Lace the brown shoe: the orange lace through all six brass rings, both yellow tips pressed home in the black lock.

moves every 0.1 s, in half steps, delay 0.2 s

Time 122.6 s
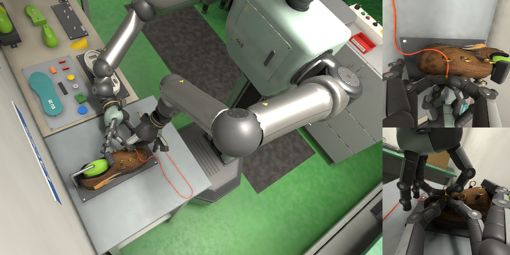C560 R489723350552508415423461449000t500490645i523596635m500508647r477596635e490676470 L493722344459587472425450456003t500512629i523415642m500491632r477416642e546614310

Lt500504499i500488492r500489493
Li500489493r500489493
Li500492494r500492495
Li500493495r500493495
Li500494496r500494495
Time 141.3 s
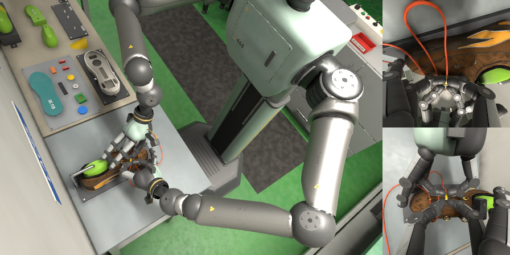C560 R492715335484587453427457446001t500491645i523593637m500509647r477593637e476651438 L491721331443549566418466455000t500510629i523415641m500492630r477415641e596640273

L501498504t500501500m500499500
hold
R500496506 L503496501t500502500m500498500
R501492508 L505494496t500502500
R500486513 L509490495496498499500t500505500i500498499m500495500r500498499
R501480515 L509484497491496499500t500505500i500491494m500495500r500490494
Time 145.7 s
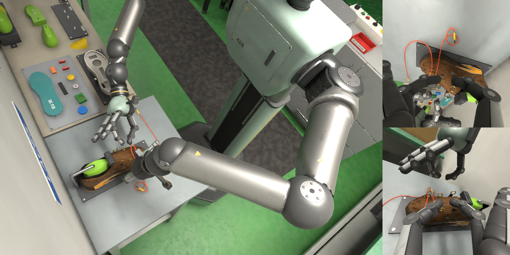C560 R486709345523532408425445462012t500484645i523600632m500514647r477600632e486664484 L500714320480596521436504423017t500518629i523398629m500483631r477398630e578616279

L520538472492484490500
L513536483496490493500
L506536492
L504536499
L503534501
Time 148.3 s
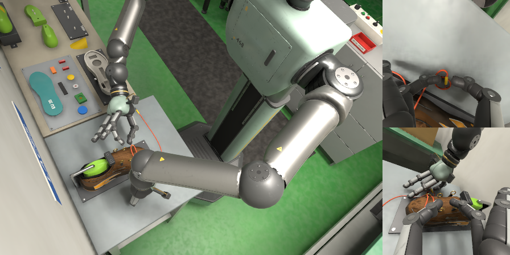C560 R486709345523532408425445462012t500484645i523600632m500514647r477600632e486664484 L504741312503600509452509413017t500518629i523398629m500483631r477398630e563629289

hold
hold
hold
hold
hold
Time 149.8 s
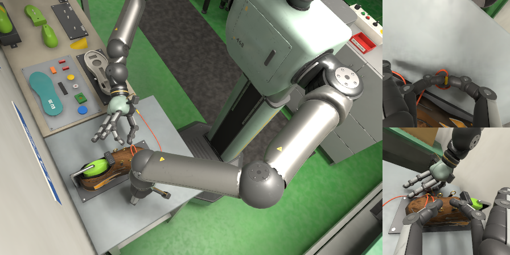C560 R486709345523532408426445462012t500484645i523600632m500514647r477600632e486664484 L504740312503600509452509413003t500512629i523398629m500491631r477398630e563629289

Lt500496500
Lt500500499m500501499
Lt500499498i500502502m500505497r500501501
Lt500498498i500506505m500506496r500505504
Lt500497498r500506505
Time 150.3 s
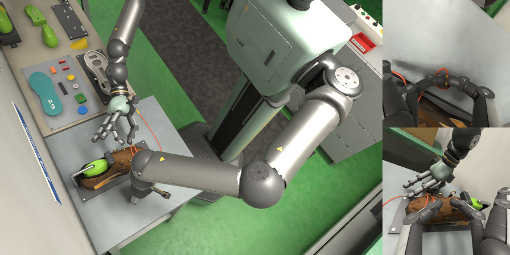C560 R486709345523532408426445462012t500484645i523600632m500514647r477600632e486664484 L504740312503600509452509413000t500511629i523398629m500493631r477398630e563629289

Li500506505r500506505
Li500506505r500506505
L503496501i500507505r500506505
L503490501
L504486499r500502501
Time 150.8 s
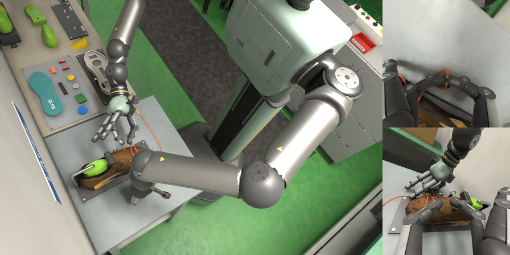C560 R486709345523532408426445462012t500484645i523600632m500514647r477600632e486664484 L504740312503600509452509413000t500511629i523407637m500494631r477406636e563629289

L503482497i500504502
L505476496i500504502
L507472496i500504502r500503502
L507468496e503480495
L506466494i500502501r500505503e503474495
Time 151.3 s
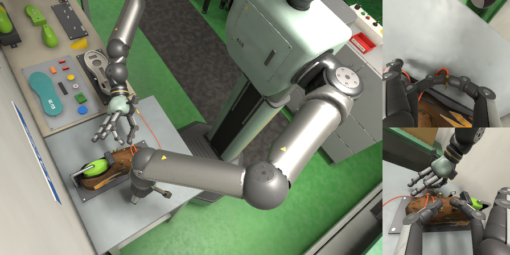C560 R486709345523532408426445462012t500484645i523600632m500514647r477600632e486664484 L504735312503600509452509413000t500511629i523414641m500494631r477409638e564626288

Re494496496 L507470496
L505476496
L503484497r500502501
L503492497
hold
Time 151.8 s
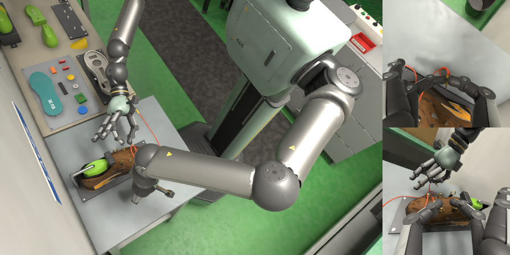C560 R486708345523532408425445462012t500484645i523600632m500514647r477600632e485663484 L505728310503600509452509413000t500511629i523415641m500494631r477414641e566621286

hold
hold
hold
hold
hold
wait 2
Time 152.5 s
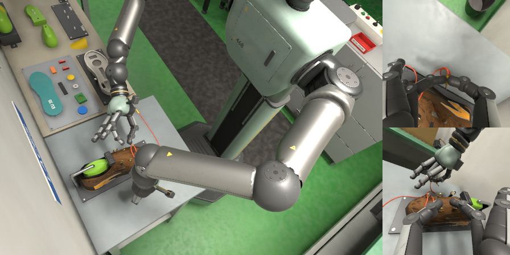C560 R486709345523532408426445462012t500484645i523600632m500514647r477600632e485663484 L505728310503600509452509413000t500511629i523415641m500494631r477415642e566621286

hold
hold
hold
hold
hold
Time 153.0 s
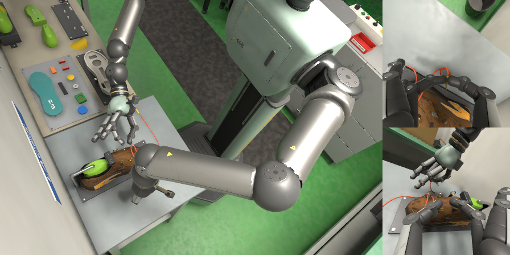C560 R486709345523532408426445462012t500484645i523600632m500514647r477600632e485663484 L505728310503600509452509413000t500511629i523415641m500494631r477415642e566621286

hold
hold
hold
hold
hold
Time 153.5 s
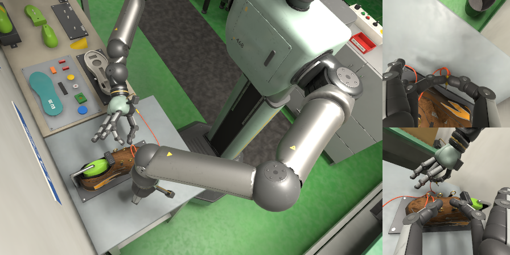C560 R486709345523532408426445462012t500484645i523600632m500514647r477600632e485663484 L505728310503600509452509413000t500511629i523415641m500494631r477415642e566621286

hold
R508498497510504505500 L501494504503504508500
R512496492524510509500 L498492507504512520500
R520494485541516514500 L495488510509524533500
R529494480553522520500 L494486513513532544500
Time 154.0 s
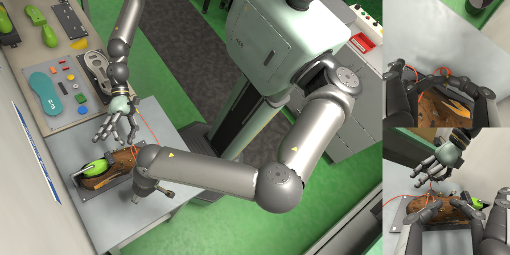C560 R487709345519541411426446460012t500484645i523600632m500514647r477600632e484662483 L505728311497599510448507415000t500511629i523415641m500494631r477415642e570621284

R533494478561524524500 L491484516513536551500
R527496478559524525500 L489486516513536552500
R514498480547520520500e471460356 L484490520514536554500
R507504483534516514500e485466381 L481498525514538554500
R501514489520508508500e497486429 L477504531513536552500
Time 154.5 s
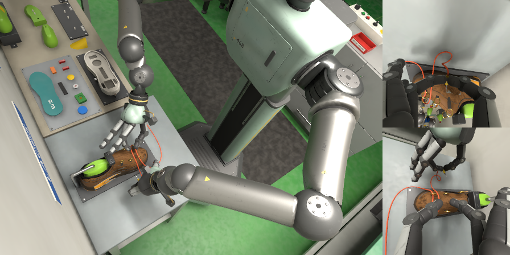C560 R492709340492579439426454450012t500484645i523600632m500514647r477600632e475654455 L500724316461587529425487436000t500511629i523415641m500494631r477415642e592626272

R497518492e502502470 L474510534513534551500
R496516495 L475510534511528540500
R497510497 L480504528507520527500
L486500522503510516500
R503500501 L494498515
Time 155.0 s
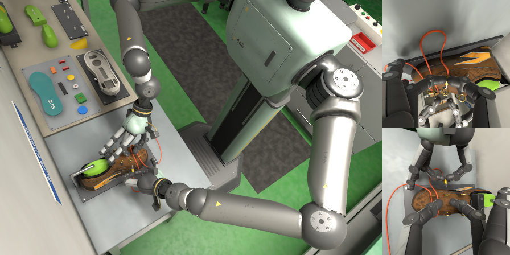C560 R491713337487584447426456449012t500484645i523600632m500514647r477600632e475653446 L493725324442564551419462455000t500511629i523415641m500494631r477415642e598637271

hold
hold
hold
hold
hold
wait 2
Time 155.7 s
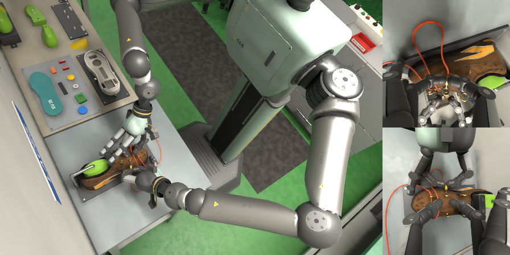C560 R492713337487584447426456449012t500484645i523600632m500514647r477600632e475653445 L492725326441562552420460456000t500511629i523415641m500494631r477415642e598638272

R499498504 L499498504
hold
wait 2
R500500500 L501498504504502501500
R499504498498500501500 L501496508509502501500
R499506496 L498494511509502501500
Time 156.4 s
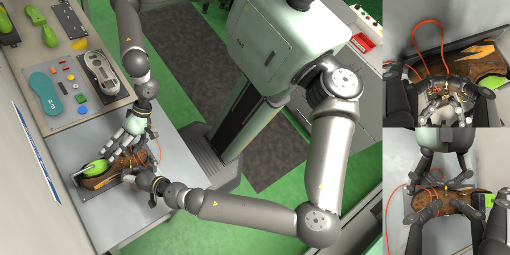C560 R491713337487583447426456449012t500484645i523600632m500514647r477600632e475653446 L492725326441562552420460456000t500511629i523415641m500494631r477415642e597638272

R499506496 L498490513507502502500
L498488513
R501500502500498500500 L501486515500500500500
L499486515
L499486515
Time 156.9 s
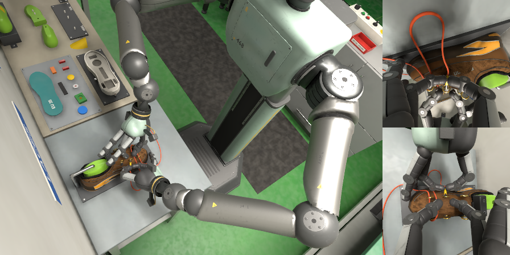C560 R491715336487583446427455449012t500484645i523600632m500514647r477600632e476654446 L492724329441558556419462455000t500511629i523415641m500494631r477415642e597639272

L499488515
L498490513
L499494511
hold
L499496509
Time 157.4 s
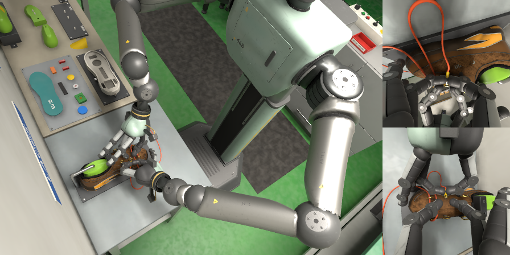C560 R491715336487583446427455448012t500484645i523600632m500514647r477600632e475654446 L492721331441558556419462454000t500511629i523415641m500494631r477415642e597638272

hold
hold
hold
hold
hold
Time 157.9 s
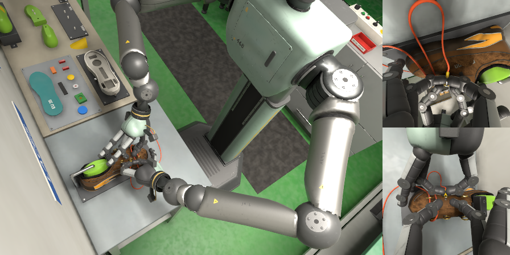C560 R491715336487583446427455448012t500484645i523600632m500514647r477600632e475654446 L492721331441558556419462454000t500511629i523415641m500493631r477415642e597638272

hold
L499498504
L502498499
L504504492
L505510484
L509512478499498496500
L511510475497494491500
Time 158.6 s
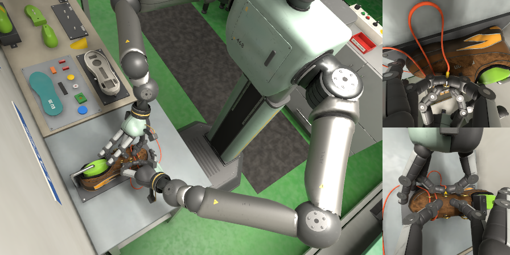C560 R491715336487583446427455449012t500484645i523600632m500514647r477600632e475654446 L492722329441558556419462455000t500511629i523415641m500494631r477415642e598639272

L514508472494484477500
L518504473491476461500e481460500
R501498504 L522502471487470449500e461450505
L521504470486468446500e449454511
L520512472488468447500e439464519
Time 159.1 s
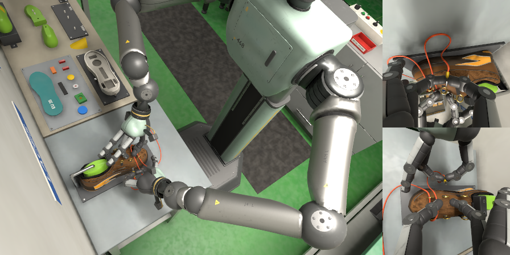C560 R491715336487583446427455448012t500484645i523600631m500514647r477600632e476654446 L496725321451576543420481443000t500511629i523415641m500494631r477415642e595631271

L516520473489470449500
L516532478488474453500
L514540480489474455500
L512540485492478463500
L509536489492484471500
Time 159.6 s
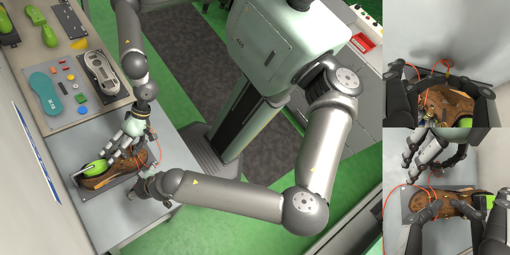C560 R491715336487583446427455449012t500484645i523600632m500514647r477600632e475654446 L501733313482595525436507424000t500511629i523415641m500494631r477415642e578626278

L506526494495492485500
L504518499
L504514501
L503510501500500500500
hold
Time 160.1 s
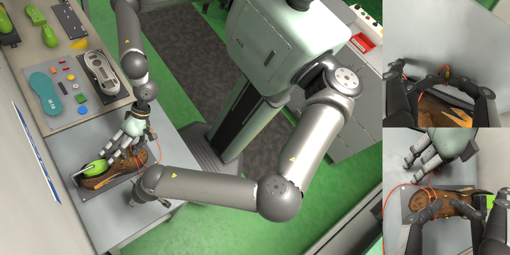C560 R491715336487583446427455449012t500484645i523600632m500514647r477600632e475654446 L503740311493598520443513419000t500511629i523415641m500494631r477415642e571629283

L501500502
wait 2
Lt500498499m500504498r500501500
Lt500499500m500502499
Lt500501500m500499500r500499500
Lr500499500
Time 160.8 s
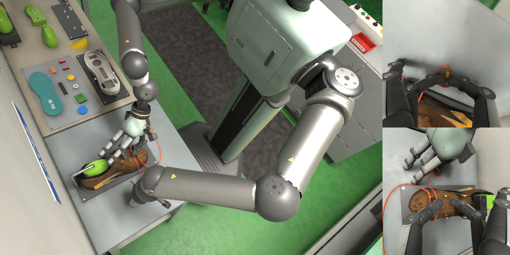C560 R491715336487583446427455449012t500484645i523600632m500514647r477600632e475654446 L503741311493598521443513419000t500511629i523415641m500494631r477415642e571630283

Lt500501500m500499500
Lt500502500m500498500
Lt500504500m500496500
Lt500507500i500494497m500492500r500495496
Li500489493m500492500r500489493
